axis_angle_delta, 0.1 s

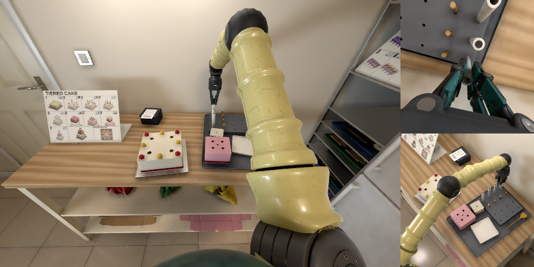R 821 -704 144, 0 1 -100, 65 76 1, 12. Base. Head -37 38. Camera 120 -54 616, 62 -47 -62, -61 -80 0

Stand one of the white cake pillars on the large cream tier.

position: 0.0 0.1 3.2; rotation: -0.99 -0.15 -0.08 0.1; gripper: 0.0
base: 0.0 0.0 0.0
head: 0.1 0.0
